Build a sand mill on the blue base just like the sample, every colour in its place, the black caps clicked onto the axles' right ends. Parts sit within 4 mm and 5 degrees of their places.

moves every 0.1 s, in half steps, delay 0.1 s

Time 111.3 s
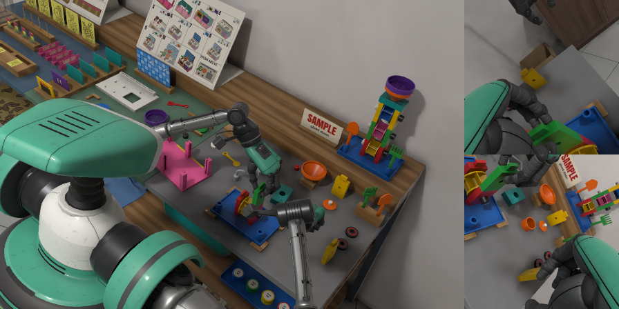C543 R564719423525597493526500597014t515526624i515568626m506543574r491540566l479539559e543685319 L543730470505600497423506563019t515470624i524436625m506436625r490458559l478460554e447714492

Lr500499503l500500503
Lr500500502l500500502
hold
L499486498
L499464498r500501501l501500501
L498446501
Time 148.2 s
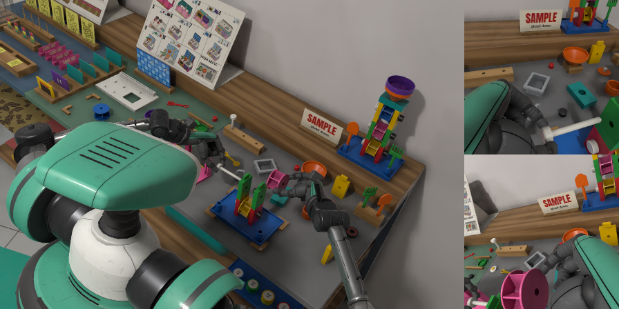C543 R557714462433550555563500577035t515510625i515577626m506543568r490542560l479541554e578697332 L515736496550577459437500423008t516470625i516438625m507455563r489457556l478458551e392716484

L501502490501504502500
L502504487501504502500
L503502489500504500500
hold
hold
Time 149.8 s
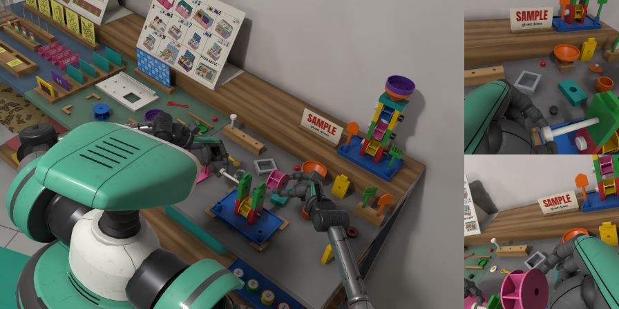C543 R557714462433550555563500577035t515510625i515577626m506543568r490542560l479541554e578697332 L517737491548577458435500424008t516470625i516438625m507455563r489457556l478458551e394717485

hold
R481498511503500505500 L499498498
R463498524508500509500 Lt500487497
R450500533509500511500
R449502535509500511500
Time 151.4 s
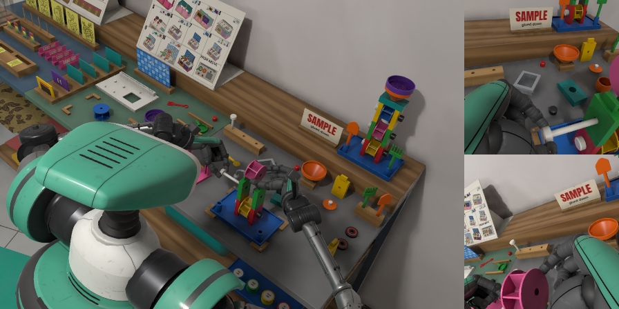C543 R543717472429539558564500577035t515510625i515577626m506543568r490542560l479541554e579701342 L517737491548577458435500424008t515470625i516438625m507455563r489457556l478458551e394717485

R499512498
R497512499
R497510499
R499508498
R500506500 Lt502487496
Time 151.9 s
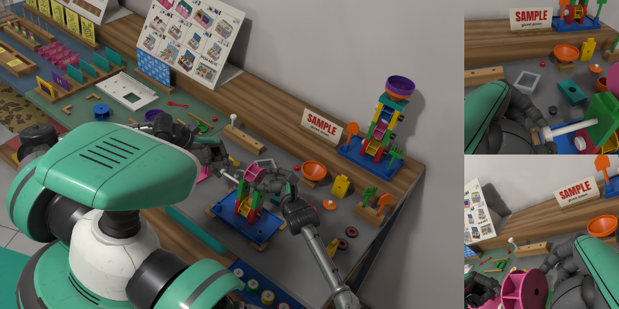C543 R543720472429539558564500577035t515510625i515577626m506543568r490542560l479541554e579703342 L517737491548577458435500424008t515470625i516438625m507455563r489457556l478458551e394717485

R500506500
hold
hold
hold
R499510498
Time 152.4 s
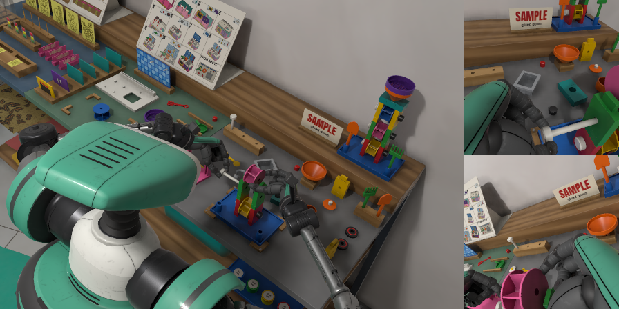C543 R543721472429539558563500577035t515510625i515577626m506543568r490542560l479541554e579703342 L517737491548577458435500424008t515469625i516438625m507455563r489457556l478458551e394717485

R501522497
R501534497
R499538498
R497542499
R500540500
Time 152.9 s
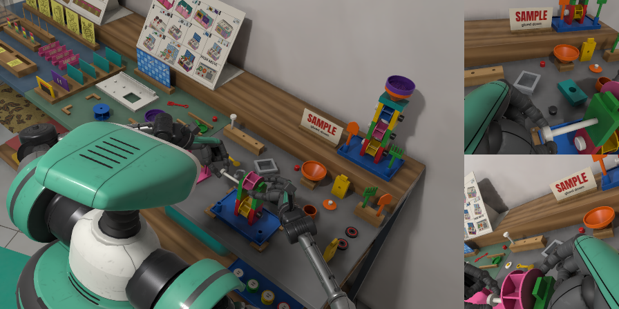C543 R543729472429539558563500577035t515510625i515577626m506543568r490542560l479541554e578706342 L517737491548577458435500424008t515469625i516438625m507455563r489457556l478458551e394717485

R502538499
R500530500
R499518498
R500506500
R500500500
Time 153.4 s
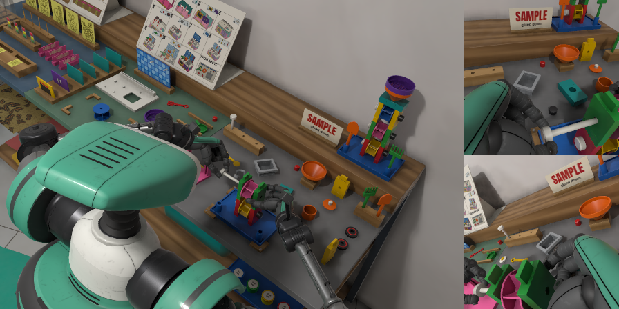C543 R543736472429539558563500577035t515510625i515577626m506543568r490542560l479541554e577710342 L517737491548577458435500424008t515469625i516438625m507455563r489457556l478458551e394717485

hold
hold
R500498500 L503500498
L504500495
R501498502 L506498494
L506498494501500502500
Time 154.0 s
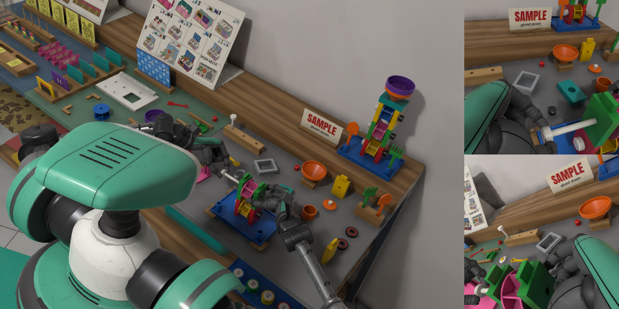C543 R543736472429539558563500577035t515510625i515577626m506543568r490542560l479541554e577710342 L518737490548577458435500424008t515469625i516438625m507455563r489457556l478458551e395717485

L506498494
L506500494
L506500494
L508500493
L508498493
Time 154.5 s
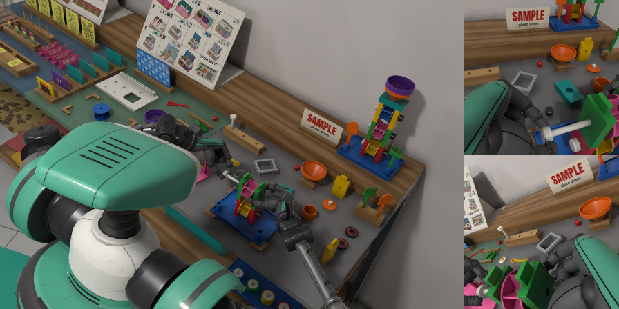C543 R543736472429539558563500577035t515510625i515577626m506543568r490542560l479541554e578710342 L519737489548577459435500424008t516469625i516438625m507455563r489457556l478458551e396718486

L508500493
L508500493
L508500493
L508498493
L508500493
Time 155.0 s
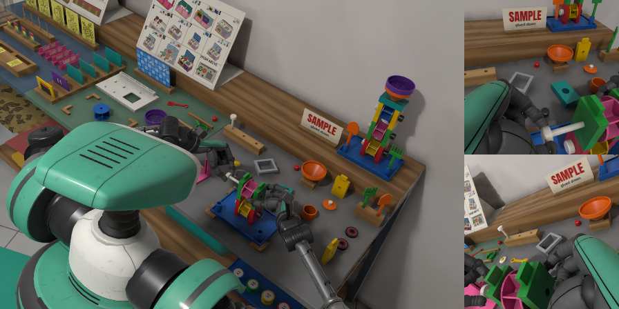C543 R543736472429539558563500577035t515510625i515577626m506543568r490542560l479541554e578710342 L521737487548577458435500424008t516469625i516438625m507455563r489457556l478458551e399719486

L509500492
L509498492
L509498492
L508498493
L508500493
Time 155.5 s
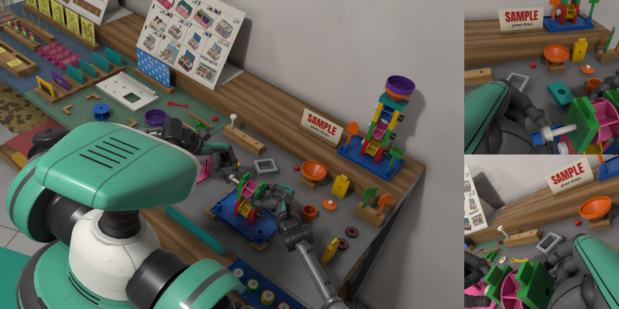C543 R543736472429539558564500577035t515510625i515577626m506543568r490542560l479541554e578710342 L524737485548577458435500424008t516469625i516438625m507455563r489457556l478458551e401720486

L508500493
L509500492
L509500492
L509500492
L509500492
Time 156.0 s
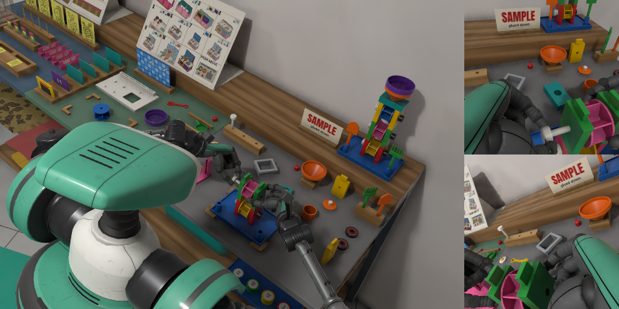C543 R543736472429539558563500577035t515510625i515577626m506543568r490542560l479541554e578710342 L526737484548577458435500424008t516469625i516438625m507455563r489457556l478458551e404722486

L509500492
L509500492
L509500492
L508500490
L508500490
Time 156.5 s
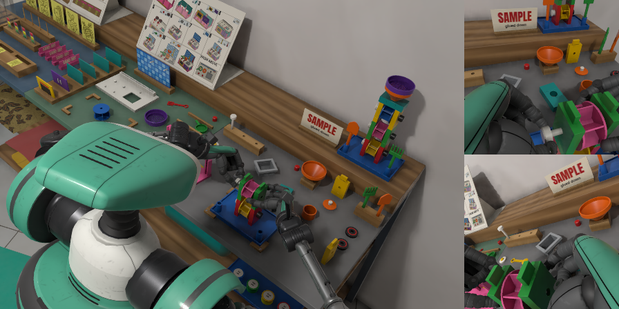C543 R543736472429539558564500577035t515510625i515577626m506543568r490542560l479541554e578710342 L528737482548577458435500424008t516469625i516438625m507455563r489457556l478458551e406723487

L509500492
Rt502506500
hold
hold
Rt500503500i500497500 Lt500494498i501506498
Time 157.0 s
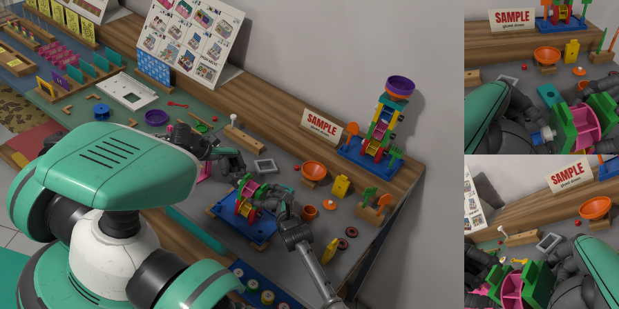C543 R543736472429539558563500577035t516510625i515577626m506543568r490542560l479541554e578710342 L529737481548577458435500424008t516469624i516438625m507455563r489457556l478458551e408723487

Rt499500500i500501500 Lt501500500i500501500
Rt499499500 Lt500501500i500499500
Rt500498500i500501500 Lt500501500i500498500
Rt500498500i500502500 Lt500502500i500498500
Rt500497500i500503500 Lt500503500i500497500
Rt500494500i500510500m500500503r500500502l500500502 Lt500507500i500493500m500501504r500502503l500501503
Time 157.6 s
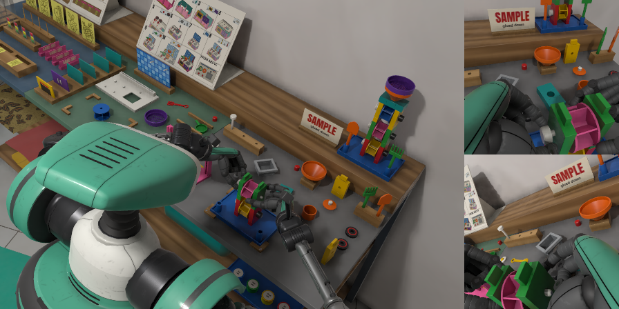C543 R543736472429539558563500577039t515507625i515580626m506543568r490542560l479541554e578710342 L529737481548577458435500424012t516472625i515435626m507455563r489457556l478458551e408723487

Rt500496500m500500504r500498503 Lm500502507r500501504
Rt500499500m500500505r500499504l500500503 Lm500502507r500502506l501502506
Rt500502500r500499503 Lt499501500m500500506r500500504l501501503
Rm500500502r500500502 Lm500499505r500500502l500500503
Rr500500502l500499501 Lr500500502l500500502
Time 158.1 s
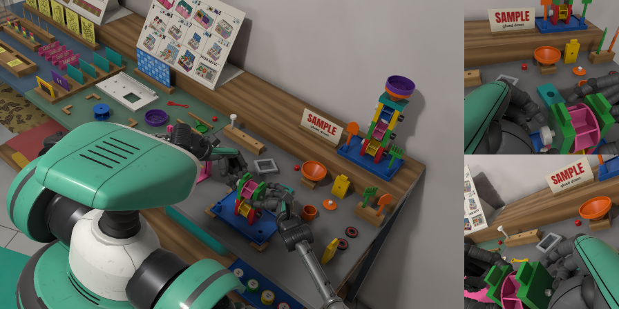C543 R543736472429539558563500577047t515504625i515589626m506543573r490540564l478540557e578710342 L529737481548577458435500424021t515478625i515428626m507457572r490458563l478460556e408723487

Rm500500501
Lr500500502l501500501
Rl501500501 Lr500501501l501500501
Lr500501501
hold
Rl500499501 Lr500501501l500500501
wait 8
R508494493 L495498503
R519488481 L487494510
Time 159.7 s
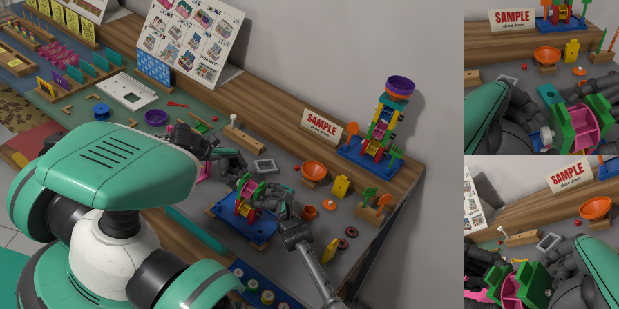C543 R543736472429539558563500577046t515505625i515589626m506543574r490540566l478539560e578710342 L529737481548577458435500424021t515478625i516428626m507457574r490460566l478461560e408723487

R528480474 L480492514
R530480472500498500500e506440480 L480492514
R524484481e505448485 L486494511
R514492492e502474492
R501498497500500500500e501494497
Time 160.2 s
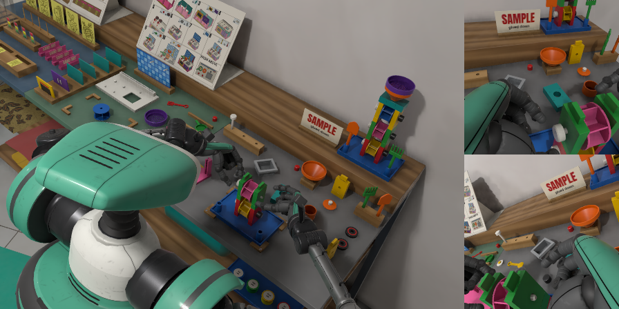C543 R550732467428539558563500578046t515505625i515589626m506543574r490540566l478539560e579700337 L526735484548577459435500424021t515478625i516428626m507457574r490460566l478461560e404721487

hold
hold
hold
R493470500497500495500t500503500i500496500 L475492508509504506500
R485436498491500489500t500509500i500491500 L448484518517508513500
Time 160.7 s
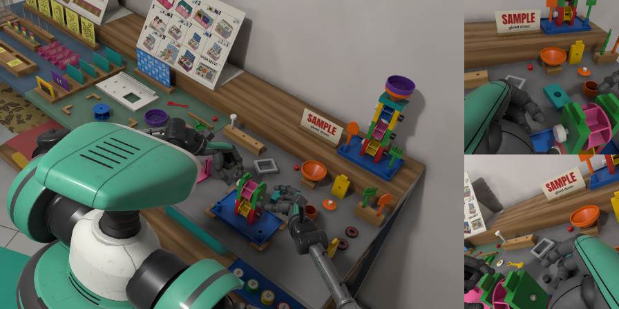C543 R550732466429539558563500577046t515505625i515589626m506543574r490540566l478539560e579699337 L525735484548578459434500425021t515478625i516428626m507457574r490460566l478461560e404721487

R477404500483500480500t500510500i500490500 L423474528526512519500
R472390503479500473500t500509500i500490500 L411472530531516524500
R468384512471498464500t500509500i500490500 L406468534534518526500
R469390521464498456500t500508500i500494500e505420581 L403470533535518528500
R470408532459498452500t500500499i500495499 L403470533536518529500
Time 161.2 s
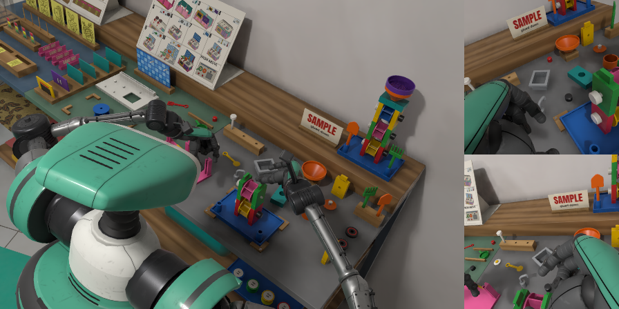C543 R544707467441564548563500578024t515519625i515573626m506543574r490540566l478539560e580690341 L504729492527593477425505434021t515478625i516428626m507457574r490460566l478461560e391710486

R474432539457500449500t501503499i501493499m500500498r500500498l501501498 L403472533535520530500
R477462544456500447500t500501500i500498500m500501500r500500499l501500500 L403470533535520530500
R483488550456500447500t500506499i500496499m500500499r500500499l500500499 L403472533536520529500
R487518557456500447500t500501500i499502500m500500501r500500501l500500501e441438622 L405472532535518528500
R492542561456500447500m500500501e429454622 L408474530532516525500
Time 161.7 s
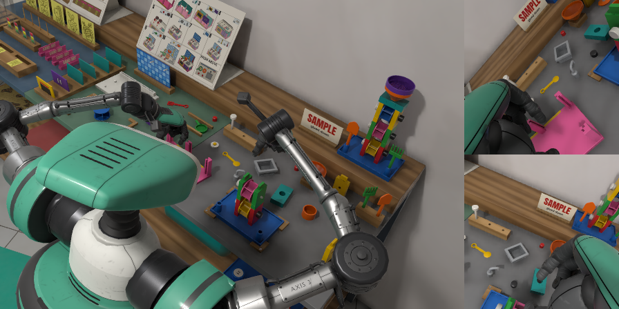C543 R540697477478596517563501577016t515524624i516567625m506543573r490540565l479539559e574669370 L478723502501600506414504449021t515478625i516428626m507457574r490460566l478461560e376697479

R498570562460500449500e424476618 L422478526524512521500
R502592562462500453500e423500609 L443486518518510515500
R507606559468500459500e428520597 L470492509510506508500
R509614553474498464500e433536590 L490498503
R512616547478498471500
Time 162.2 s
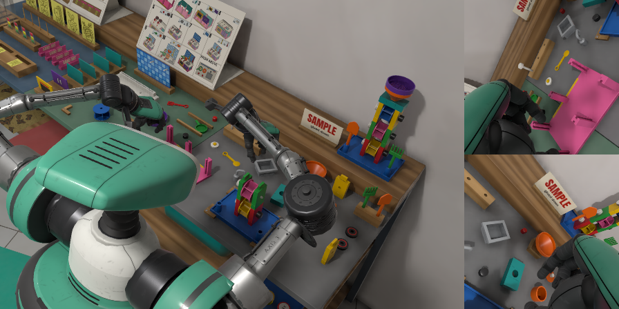C543 R542720492521596482564501577019t515523624i515570625m506543574r490540566l479539560e552667404 L463719507489597524410500457021t515478625i516428626m507457574r490460566l478461560e365685467

R513614541482498474500e447570567
R513612537485500479500e458592554
R512606532488500484500e463604543
R513594525493500488500e469596530
R510578517494498490500e474578518
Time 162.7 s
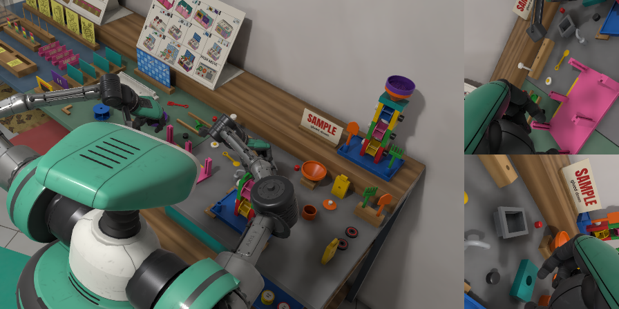C543 R545743500535588470564501577019t515523624i515570625m506543574r490540566l479539560e542684415 L463719507489597523410500457021t515478625i516428626m507457574r490460566l478461560e365685467

R505548509e485548509
R502522503
hold
hold
hold
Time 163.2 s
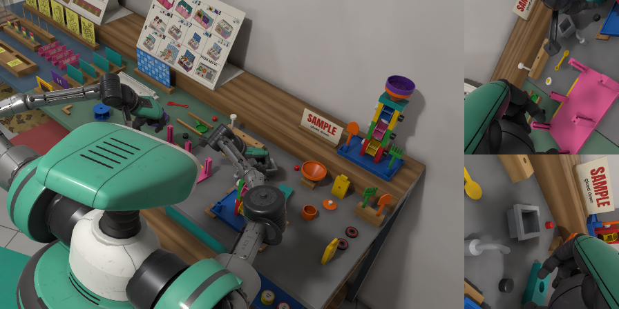C543 R546751502539587468563500577019t515523624i515570625m506543574r490540566l479539560e538694418 L463719507489597523410500457021t515478625i516428626m507457574r490460566l478461560e365685467

hold
R500502500
R502502499
hold
hold
R499500498
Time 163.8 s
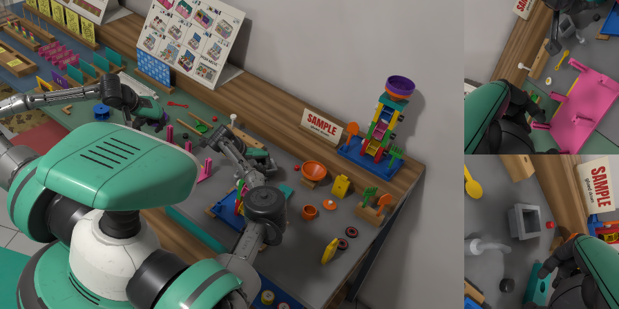C543 R546752502539587468563500577019t515523624i515570625m506543574r490540566l479539560e538694418 L463719507489597523410500457021t515478625i516428626m507457574r490460566l478461560e365685468

hold
R498508501
R498524504e490526503
R495538503e488540503
R497542502e488544500
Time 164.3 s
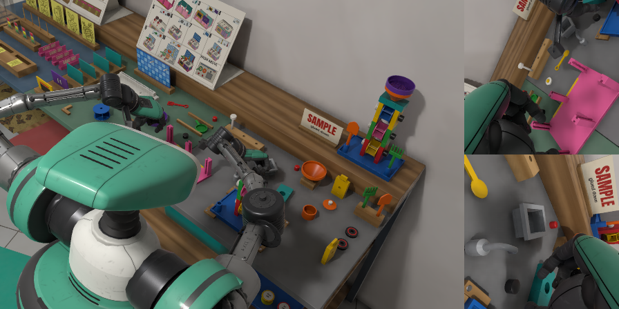C543 R546755502539587468563500577019t515523624i515570625m506543574r490540566l479539560e538696418 L463719507489597523410500457021t515478625i516428626m507457574r490460566l478461560e365685467

R499538498e495536499
R501530497e497528499
R500518500e496518500
hold
hold
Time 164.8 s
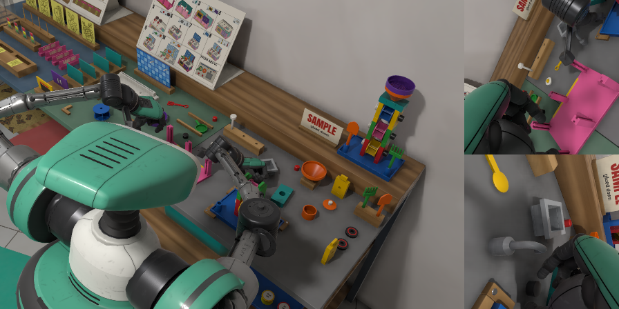C543 R546763503539587468563500577019t515523624i515570625m506543574r490540566l479539560e536705418 L463719507489597523410500457021t515478625i516428626m507457574r490460566l478461560e365685467

hold
hold
R502500499500502500500
Rt500502500i500498500
R502500499500500500500t500504500i500496500
Rt500504500i500496500
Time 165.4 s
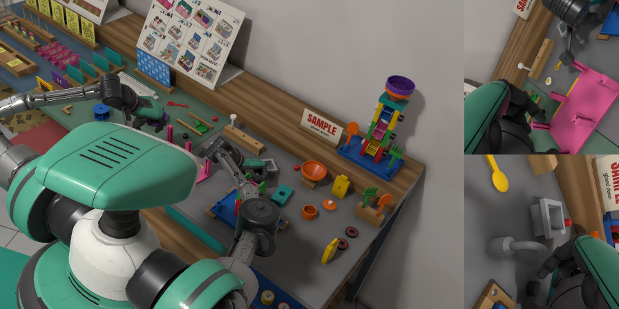C543 R546763503538587468564500577018t515523624i515570625m506543574r490540566l479539560e535705418 L463719507489597523410500457021t515478625i516428626m507457574r490460566l478461560e365685467

Rt500504500i500495500
Rt500503500i500495500
Rt500503500i500495500
Rt500503500i501495500
Rt500504500i501495500
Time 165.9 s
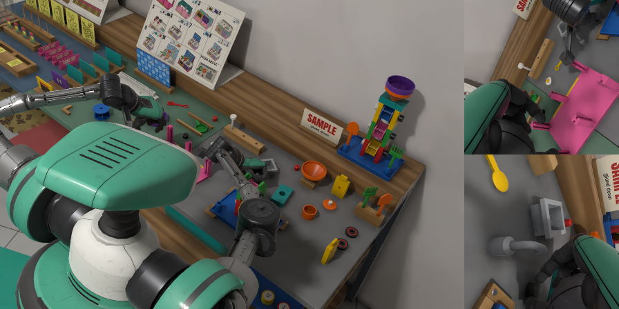C543 R546763503539587468564500577009t515529624i515563625m506543574r490540566l479539560e536705418 L463719507489597523410500457021t515478625i516428626m507457574r490460566l478461560e365685467

Rt500502499i500497499
Rt500503499i500496498m500500497r500500497l500500498
R502500499t500506499i500494499
Rm500500497r500500497l500500497
Ri501495499m500500497r500501498
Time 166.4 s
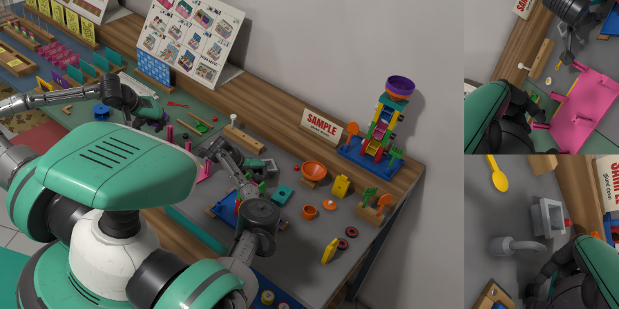C543 R546763503539587468564500577008t515529624i515561625m506544572r490540564l479539558e536705418 L463719507489597523410500457021t515478625i516428626m507457574r490460566l478461560e365685467

hold
Rt501505499m500500498r500501498l501501498
hold
R499498498
hold
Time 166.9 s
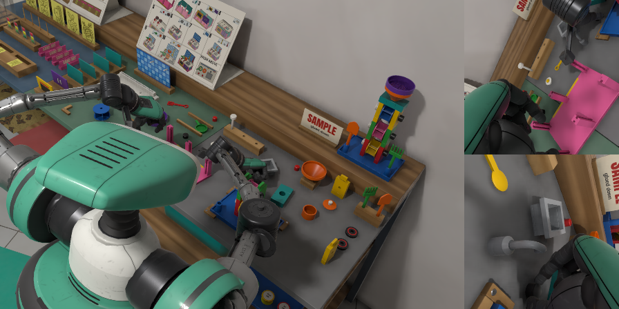C543 R546763502539587468564500577007t515530625i516560626m506544569r490541561l479540555e536705418 L463719507489597523410500457021t515478625i516428626m507457574r490460566l478461560e365685467

R500498500
hold
hold
R500474500 L525504492489496490500t500493500i499506500
R501446497502500503500 L551512483476490479500t500488500i500511500
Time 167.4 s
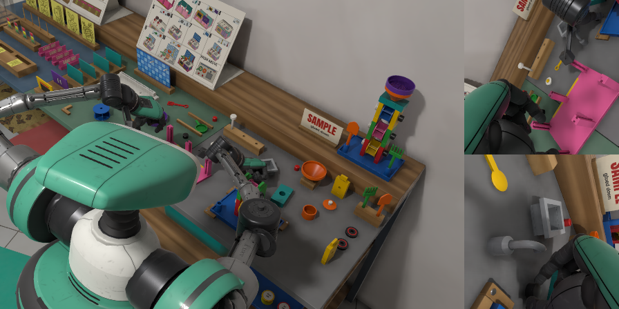C543 R546763502539587468564500577007t515530625i516560626m506544568r490541561l479540555e536705418 L463719507489597523410500457021t515478625i516428626m507457574r490460566l478461560e365685467

R505420490508500509500 L573516477462486472500t500487500i500513500
R509406480515500517500 L583518475456484466500t500497499i500504499
R514394468521502527500 L588520472453484461500t501492498i501508498m500500498r500499498l501500498
R518390456525502534500 L587522473450482460500t500497500i500503500m499500500r500499500l501500500
R525396441532500541500 L584522473450482460500t500498500i500503500
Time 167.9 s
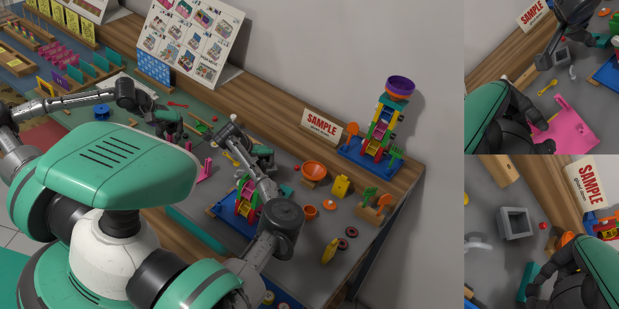C543 R547743499529593477564499577007t515530625i516560626m506544568r490541561l479540555e549697411 L482723501513599491416506446002t515466624i516441625m507456574r490460566l479460559e373694476

R530406430538500547500 L586524472451482462500t500495498i501506498m500500498r500500498l500500499e529530520
R532428422541502552500 L586528469453482461500t500501500i500501500m500500501r500501500l500501500e528536516
R533448419542502554500 L589530465453482461500t500497499i500502499m501500500e533546515
R530468419542500554500 L588538461453482461500t501494498i501505498m500500498r500499498l500500498
R529488420542500554500 L585540458457484463500t500501501i500498501m500500501r500499501l500500501
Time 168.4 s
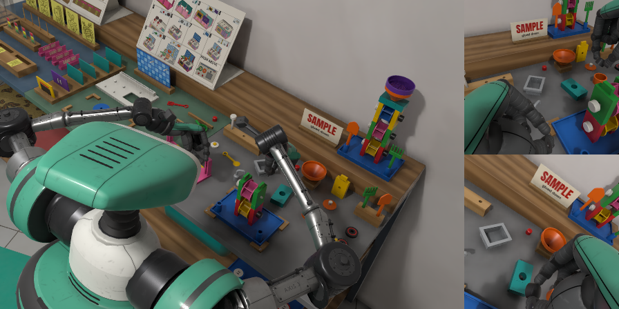C543 R553722483489599511564499577007t515530625i516560626m506544568r490541560l479540555e573700382 L505729492548576456428505431000t515462623i516446624m506457573r490460565l479461559e381704482

R523508426542500554500e522546342 L571536462466486471500t500502501i500498501m500500501r500500501l500500501
R517526431543500556500e504538341 L551530469479490480500t500501500i500499500m500500499r500500499l500500499
R508548439543500556500 L528516481t500502501i499498501m500500501r500500501l501500500
R498566450541500552500t502506499 L509506492498498497500t500501501r500500501l500500501
R489572470535500542500 Lt500501501
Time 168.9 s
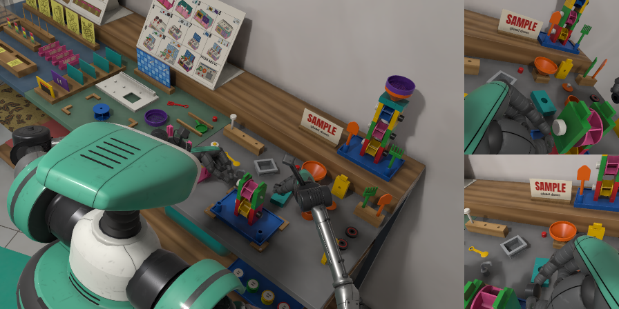C543 R556724466447573544563500577007t515530625i516560626m506544568r490541560l479540555e578711344 L522736483566551445436500423000t515462624i516445625m506457573r490460565l479461558e390717483

R486564488525502529500
R489540497512502516500
hold
R500502500
hold
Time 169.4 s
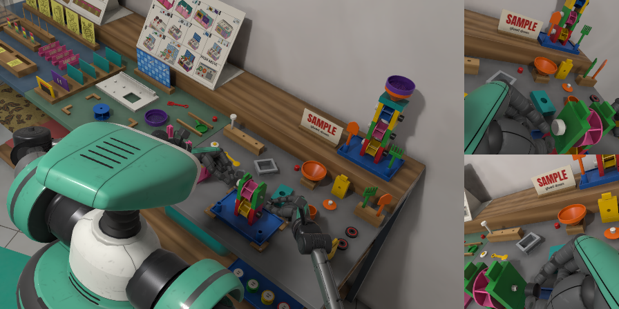C543 R553735463434550555564500577007t516530625i516560626m506544568r490541560l479540555e574716332 L522736483567550445436500423000t515463625i516443626m506457574r490460566l478461560e390718483

hold
R496500505500496500500 L505500497497500499500
R490500511 L512502493496502498500
R489500513501496502500 L514502492
R489500513500496500500 L512500493
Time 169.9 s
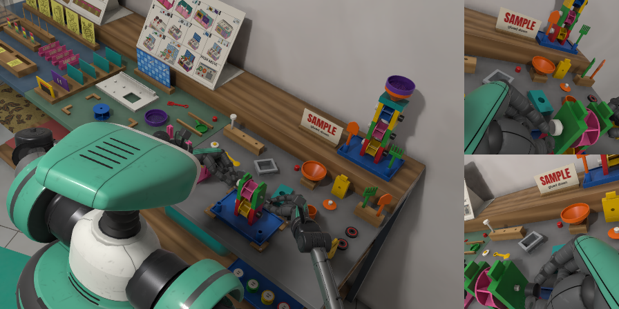C543 R552736464432550554562500578007t516530625i516560626m506544568r490541560l479540555e574716333 L523736482567549444436499423000t515463625i516443626m506457574r490460566l478461560e391718483

R490500511 L509498492
R488498507 L508498493
R490498506 L504500495
R490498506
R494500506t499506498
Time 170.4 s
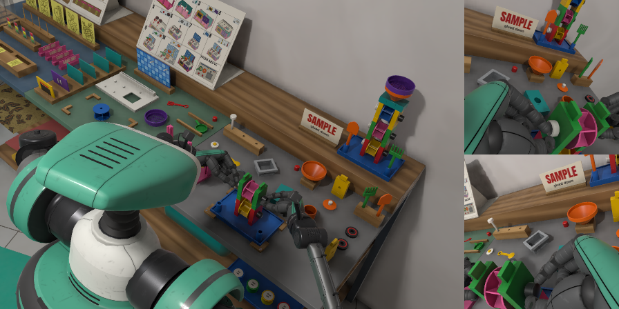C543 R549736467432550553561500579007t516530625i516560626m506544568r490541560l479540555e574718337 L525736481567549444436500423000t515463625i516443626m506457574r490460566l478461560e393720483

R497500502
hold
hold
Rt501504499i500496499
Rt500501500i500499500
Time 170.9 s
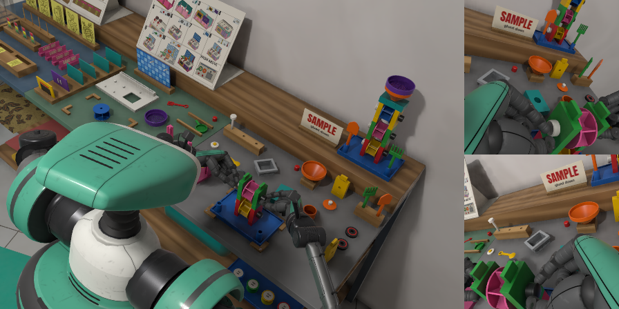C543 R549736467432550553561500579007t515530624i516561626m506544568r490541560l479540555e574719337 L525736480567549444436500423000t515463625i516443626m506457574r490460566l478461560e393720483

Rt500499500i500501500 L502498499
Rt500499500i500501500
Rt500498500i500502500
Rt500498500i500503500
Rt500496500i500506500m500500501r500500501l500500501
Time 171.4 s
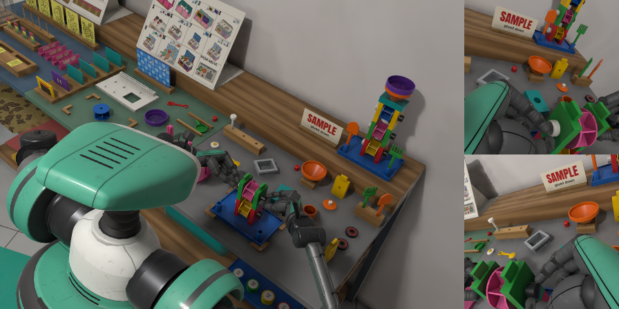C543 R549736467432550553561500579010t515528625i516563626m506544568r490541560l479540555e574719337 L526736480567549444436500423000t515463625i516443626m506457574r490460566l478461560e393721483

Rt500498500m500500502r500500502l500500502
Rm500500502r500498503l500499504
Rt500501500i499500499m500500502r500499503l500499503
Rm500500502l500500502
Rm500500502r500500502l500500501
Rm500500502
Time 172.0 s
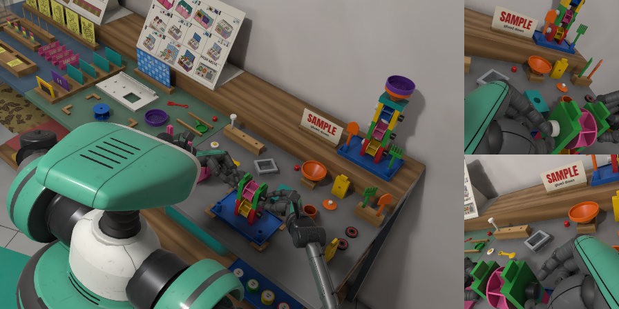C543 R549736467432550553561500579014t515526625i515567625m506544572r490540565l478539559e574719337 L526736480567549444436500423000t515463625i516443626m506457574r490460566l478461560e393721483

Rm500500502
R502500499
R512500488
R520500479
R507498470503502501500
R489496470
R479498477503502501500
